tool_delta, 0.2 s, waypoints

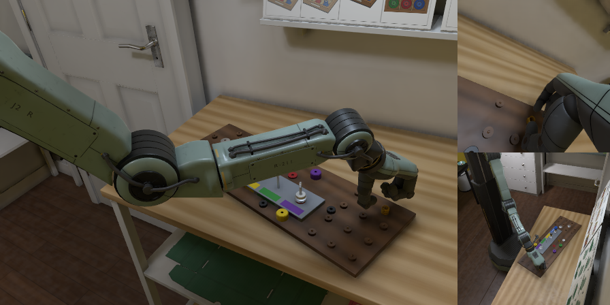R 256 625 664, -1 100 0, 89 1 45, 12, tips 22 34 129, 23 78 131, 8 52 90, -13 49 80. Base. Camera 1473, -7 57 82, 99 12 0

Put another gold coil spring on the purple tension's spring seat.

R491510513499500496499t500500499m500500500r499499500
